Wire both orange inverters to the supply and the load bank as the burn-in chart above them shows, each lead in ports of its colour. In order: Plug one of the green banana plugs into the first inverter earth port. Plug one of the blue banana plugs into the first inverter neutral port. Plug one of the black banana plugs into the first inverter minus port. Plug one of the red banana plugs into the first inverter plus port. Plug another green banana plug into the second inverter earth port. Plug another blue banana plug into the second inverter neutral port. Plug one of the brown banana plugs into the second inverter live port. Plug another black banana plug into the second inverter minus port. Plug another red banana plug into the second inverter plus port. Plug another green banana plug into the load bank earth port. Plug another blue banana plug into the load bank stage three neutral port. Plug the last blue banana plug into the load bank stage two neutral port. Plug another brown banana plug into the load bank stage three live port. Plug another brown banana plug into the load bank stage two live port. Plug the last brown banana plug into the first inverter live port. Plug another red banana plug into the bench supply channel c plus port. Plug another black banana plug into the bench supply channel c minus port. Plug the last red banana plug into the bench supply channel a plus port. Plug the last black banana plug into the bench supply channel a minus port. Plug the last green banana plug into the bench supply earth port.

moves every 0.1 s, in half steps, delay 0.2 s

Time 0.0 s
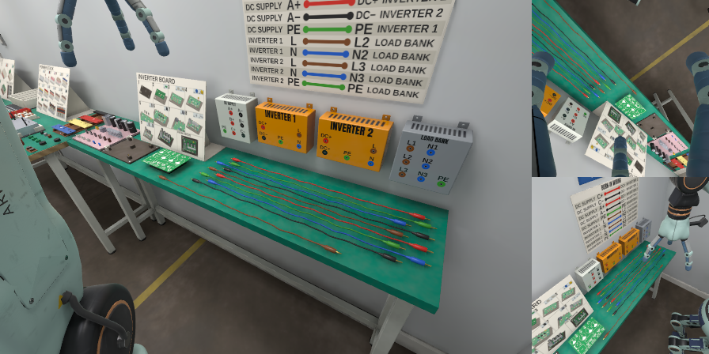C536 R438516370499600500403499525142t500418647i571541647m429541647e448481289

hold
B500500495
B501500482
B501501464
B501502449
B502502439
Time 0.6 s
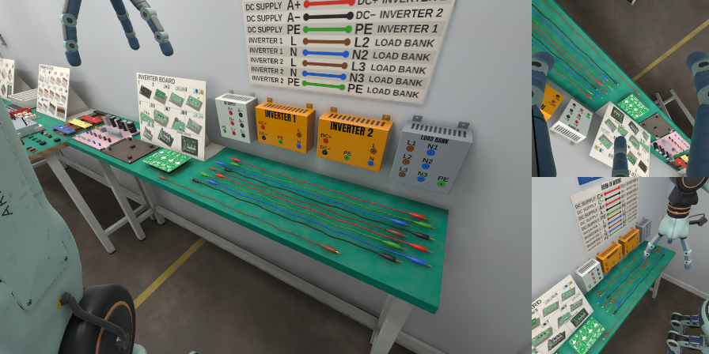C536 R441516370499600500404499528142t500418647i571541647m429541647e448481289

B502501436
B502501438
B502501446
B501501458
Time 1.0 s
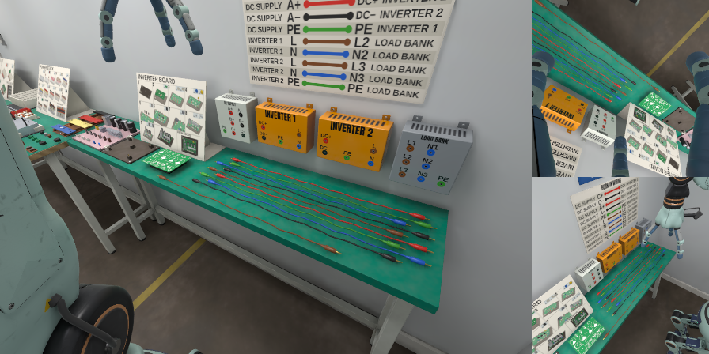C536 R454516371499600500410499544142t500418647i571541647m429541647e448481289

B501501473
hold
hold
hold
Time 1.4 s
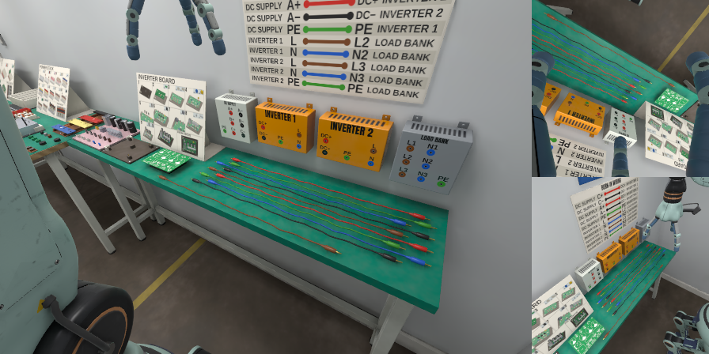C536 R466516370499600500417499555142t500418647i571541647m429541647e449481290

hold
hold
hold
hold
hold
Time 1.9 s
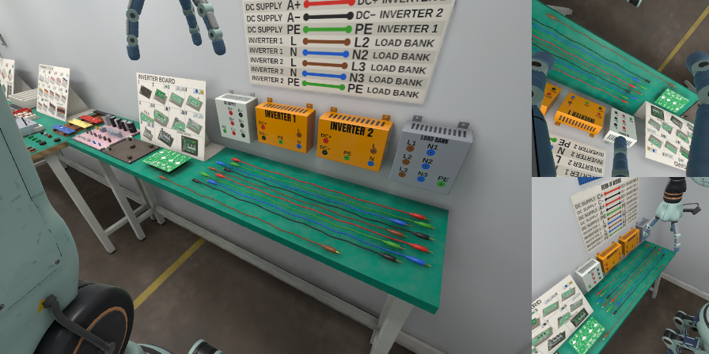C536 R466516370500600500417499555142t500418647i571541647m429541647e449481290

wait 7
R517500498505502494500t500502500i498499500m502499500
R538504495509504486500t500512500i490494500m510494500
R560524493507504480500i490494500m510494500
R576548493502504476500t500510499i491495499m509495499
R583562494498504477500t500507499i491495499m509495499
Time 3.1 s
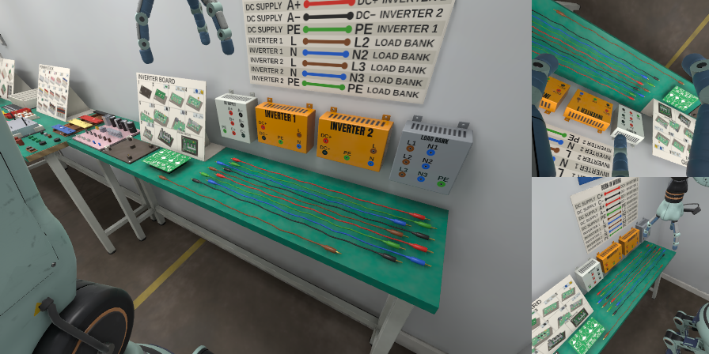C536 R471517369506600504418503557134t500425647i565537647m435537647e448481287

R586566494495506478500t500506500i490495500m510495500
R583564494491506480500t500506500i489494500m511494500
R580566494490504481500t500506500i489494500m511494500
R582570495488502483500t500507500i490494500m510494500
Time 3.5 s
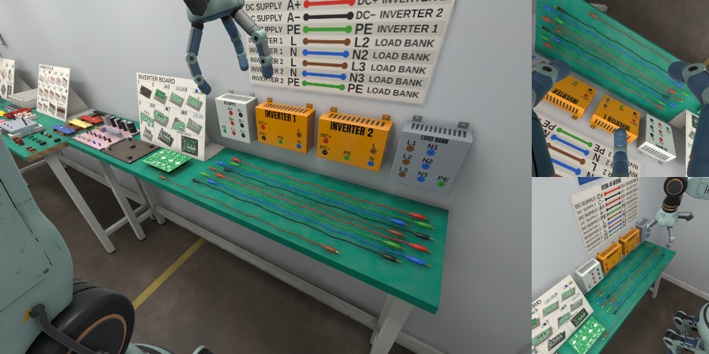C536 R490531368522597501421517559110t500435646i553531647m447531647e447481286

R582568495489502485500t500508500i490494500m510494500
R582570495487500487500t500508500i490494496m510494496
R582570495487500487500t500509500i490494492m510494492
R579570496489498488500t500509500i489494488m511494488
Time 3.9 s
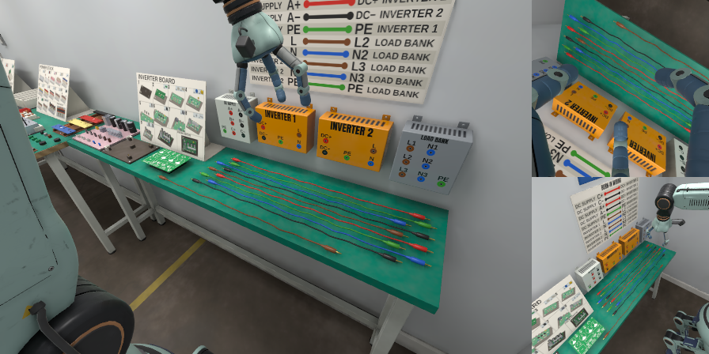C536 R508545366532594492425531559085t500444646i541524646m459524647e449482293

R579570496488496490500t500510499i490494490m510494490
R582572495488496490500t500512493i490494493m510494493
R582570495489496491500t500512490i491494497m509494497
R580572494489494491500t500512488i491495499m509495499
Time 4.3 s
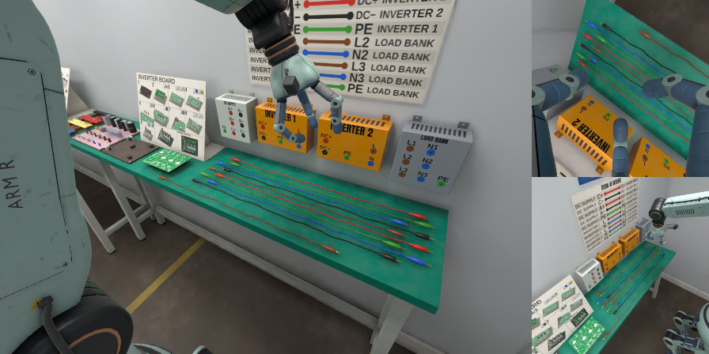C536 R526561365539590484427542554057t500455646i528516634m472516634e455485303

R580572494491494492500t500511492i490494500m510494500
R582572495491492492500t500508496i495498500m505498500
R581572497491490492500t500506499i495497500m505497500
R579572496492490494500t500505500
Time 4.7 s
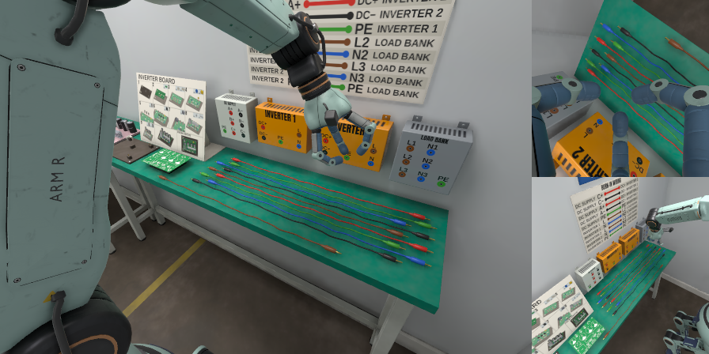C536 R544576363545587478427549547030t500471633i517510633m483510633e464490313

R579572496495490493500t500505500
R579572496495488493500t500507500
R581574497495486493500t500506500
R578574497495484493500t500506500
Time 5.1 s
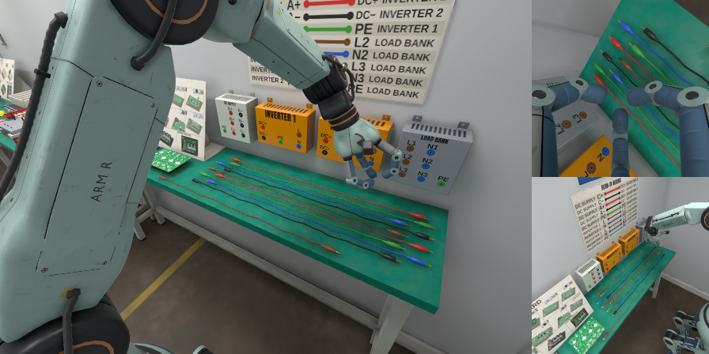C536 R562591362550584477426555539021t500477633i514508633m486508633e475498321

R575574497497482495500t500501499i498499499m502499499
R577576499498480493500t500502500i501500500m500500499
R574574502498480493500t500501500
R564570504498482496500i501501500m499501500
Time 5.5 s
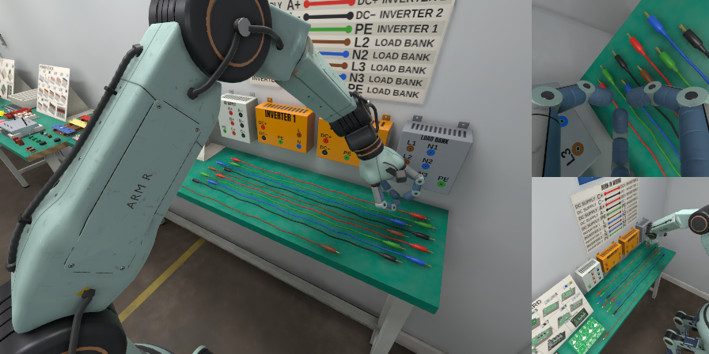C536 R579607361555581480424559528016t500483633i513507633m487507633e487509327

R552562507500486497500
R533544507
R520532507
R511516506
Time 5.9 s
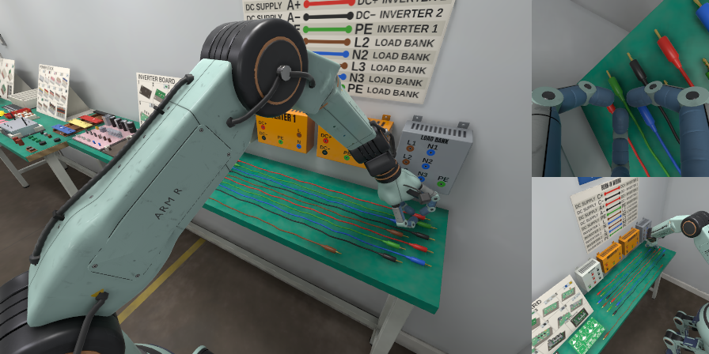C536 R592621362559579485423561518016t500484633i514508633m486508632e497520330

hold
hold
hold
R507508511501492498500
R513516519501486498500
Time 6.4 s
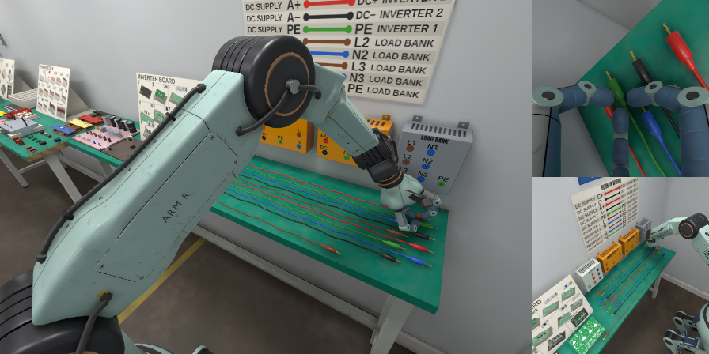C536 R594624363560579486423561518016t500484633i514508633m486508632e500524331

R513520513500490500500
R509520505
R504518501
R501518498
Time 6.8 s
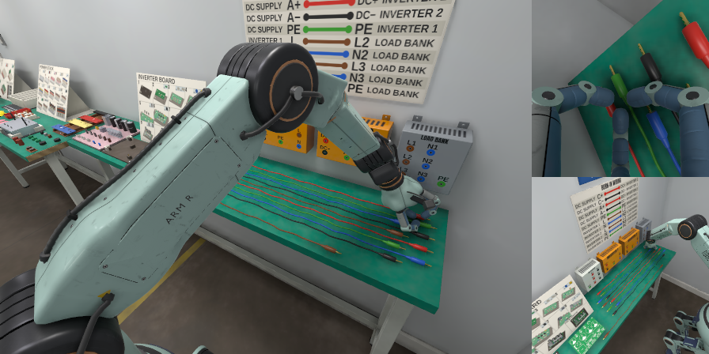C536 R596627366561579490422562513016t500484633i514508633m486508632e501527331

R501514498
Ri503502502
Rt500505500i498499502m504499501
hold
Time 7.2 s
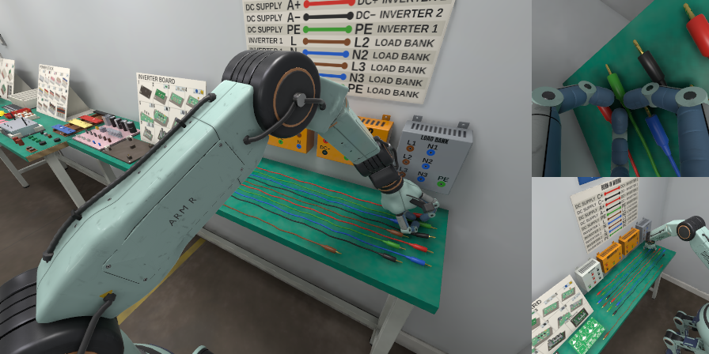C536 R596629366561579490422562513014t500484633i511506631m486507632e502529332

Rt500505500i497499502
Rt500505500i496499501m505499500
Rt500500499i500501500m505498500
Rt500499500m505498500
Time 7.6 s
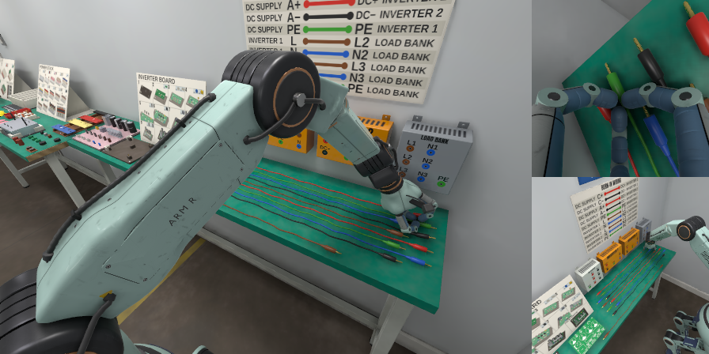C536 R596629366561579490422561513008t500488633i510505632m488505633e502529332

Rt500503498i496498497m504498497
Rt500505498i494497497m505498496
hold
R501506498t500505498i493496496
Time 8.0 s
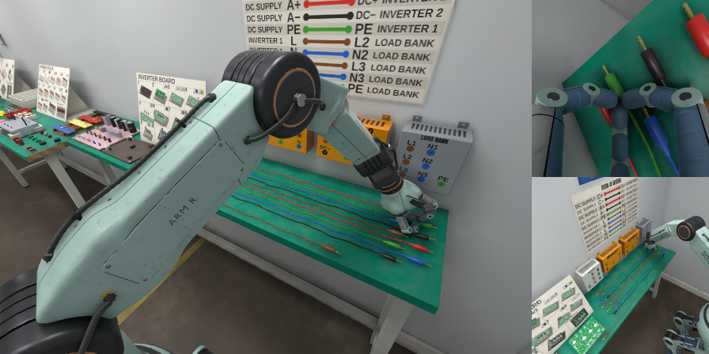C536 R596630366561579490422562513006t500488633i510505632m491504633e502529332

Rt500504498i493496495m506498495
Rt500504498i492497495m507498495
Ri492496494m508497494
Rt500504498i491496494m509497494
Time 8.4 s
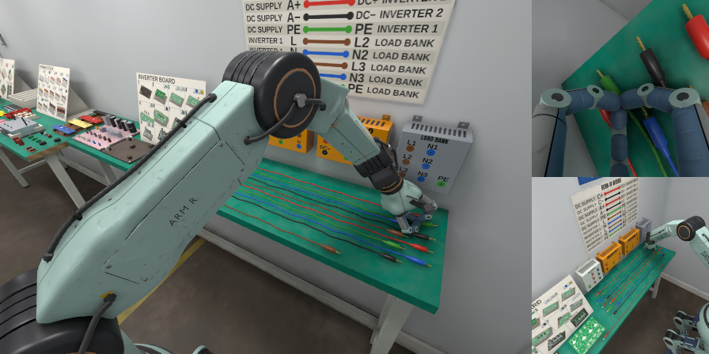C536 R596630366561579490422562513002t500492631i508504632m491503633e502529332

Rt500504498i490496493m510497493
hold
Rt500505497i489495492m511496492
Rt500506497i488494491m512495491
R503500500
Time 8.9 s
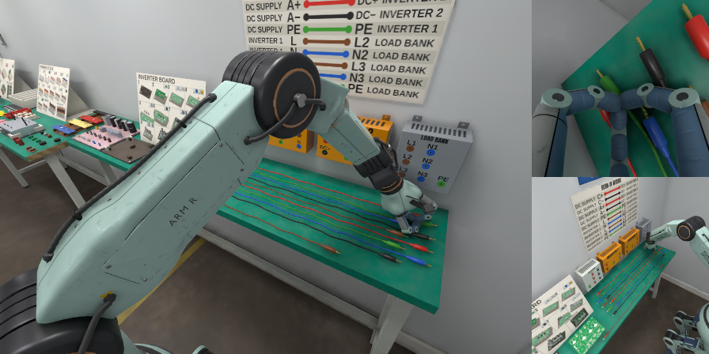C536 R596630366561579490422562513001t500493630i508503632m491503633e502529332

R501492498t500507496i487494490m513495490
R501484498t500507495i486493489m514494489
R500480497t500507496
R498478496
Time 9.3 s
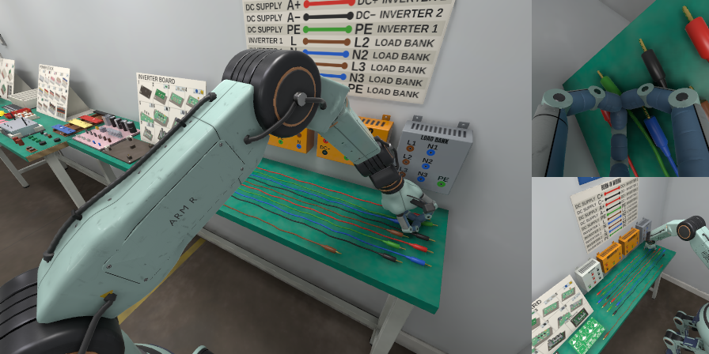C536 R597629366561579490422561513001t500493631i508504633m491503633e502528332

R497474495
R498476496
hold
R500498500
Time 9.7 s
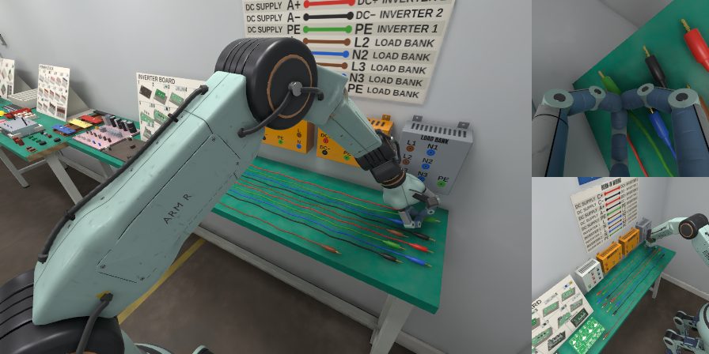C536 R596623365561579490422562513001t500494631i508504633m491503633e501525330

hold
hold
R493478499501500498500
R480456499500496497500
R454444506495486496500
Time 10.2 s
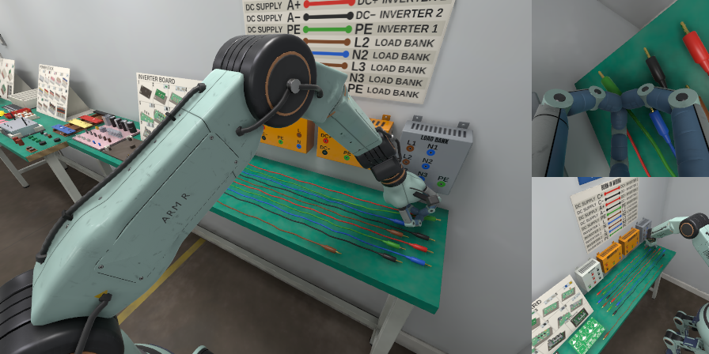C536 R596623365561579490422562513001t500494631i508504633m491503633e500524330

R428444518491476498500
R412450528490470499500t500508495i485492488m515493488
R409462534489470501500t500509494i484491487m516492487
R407468540489470501500t500510493i482490485m518492485
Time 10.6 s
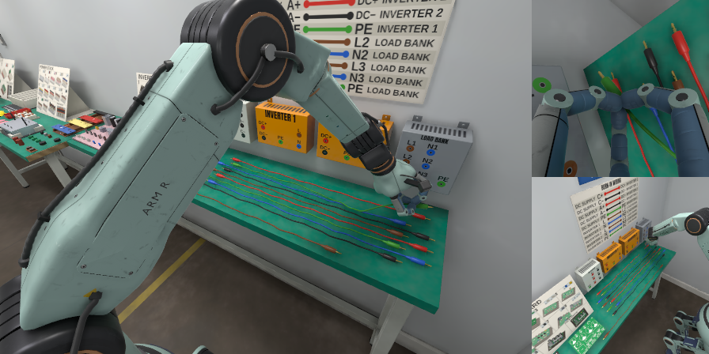C536 R586612367564577494423564503001t500494631i508504633m491503633e492513327

R407474543492468501500t500511492i481490483m519491484
R405476546493466499500
R405478546494468501500
R408480545494468501500
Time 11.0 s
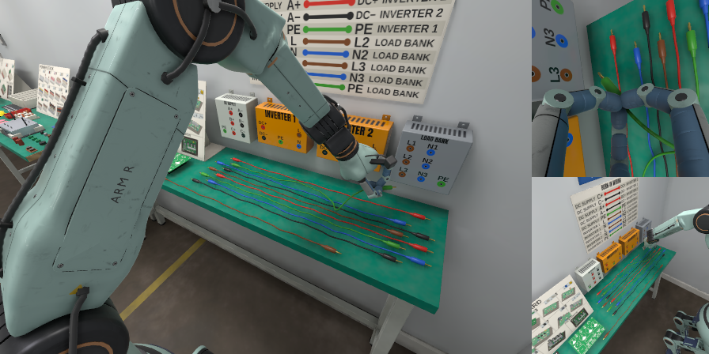C536 R566604376564577504425564481000t500494631i508504633m491503633e479502325

R409482550496466499500
R409482550496466499500
R408482551497466497500
R411484551497466497500
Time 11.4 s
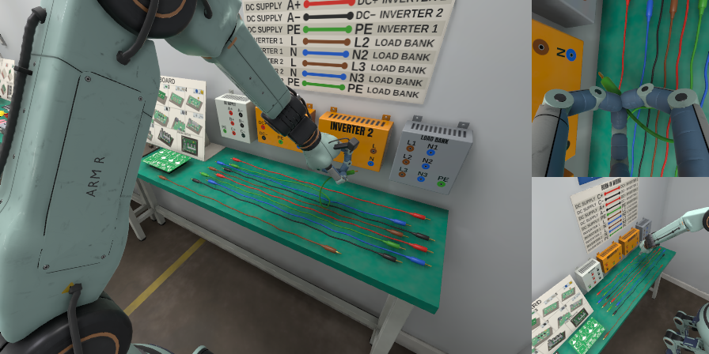C536 R546600386563576517434563460000t500494631i508504633m491503633e469496322

R410486555498466499500
R411486556500464497500
R413488555498464496500
R413490558498464496500
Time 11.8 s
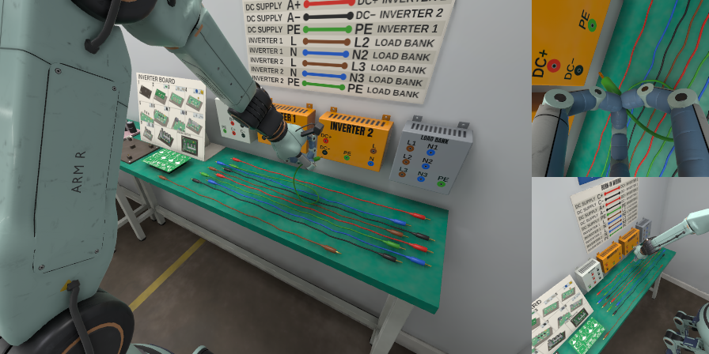C536 R528596397559575528446563445000t500494631i508504633m491503633e462493320

R420494561499464494500
R435502560499466494500
R450510554498472493500
R475516542498484496500
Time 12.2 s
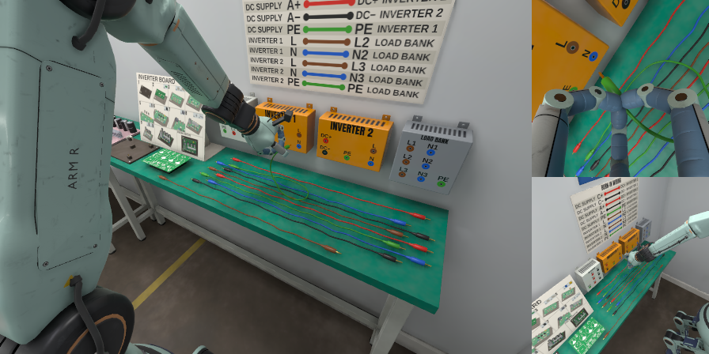C536 R507593412552573544468565431000t500494631i508504633m491503633e457492321

R494516529
R503512513
hold
hold
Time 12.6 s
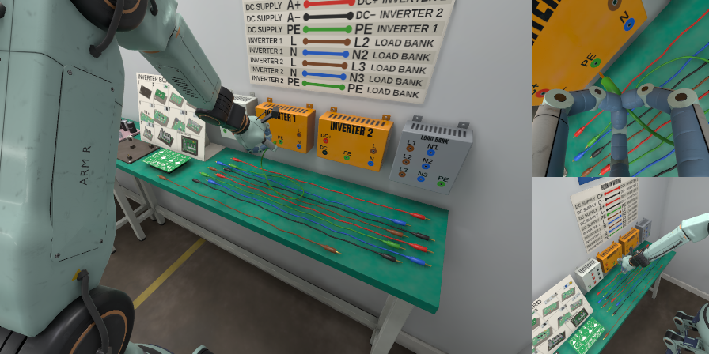C536 R500596422548572550480564426000t500494631i508504633m491503633e457495326

hold
hold
hold
R505504507503502503500
